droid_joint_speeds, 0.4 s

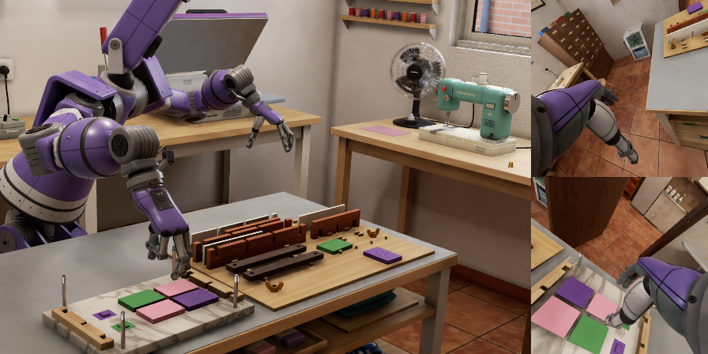R joints 100 82 -51 60 73 -75 9, 462 -673 124, -11 7 -99, 83 -55 -13, 65, tips 15 7 124, 23 86 126, 6 86 125, -10 40 66. L joints 58 70 -8 131 63 -89 41, 454 301 122, 0 0 -100, -100 0 0, 96, tips 15 12 123, 21 -106 124, 4 -106 125, -13 -107 122. Torso joints 361. Base. Camera 879 -1906 654, -18 95 -27, 98 20 4

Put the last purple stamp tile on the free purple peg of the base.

[0.00, 0.01, 0.00, 0.01, 0.01, 0.00, 0.00, 0.33, 0.000, 0.000, 0.000, 0.000, 0.000, 0.000, 0.000, 0.000, 0.000, 0.000, 0.000, 0.000, -0.01, 0.01, 0.01, 0.01, 0.00, 0.00, 0.01, 0.00, 0.000, 0.000, 0.000, 0.000, 0.000, 0.000, 0.000, 0.000, 0.000, 0.000, 0.000, 0.000, 0.000, 0.094, 0.094, 0.216]
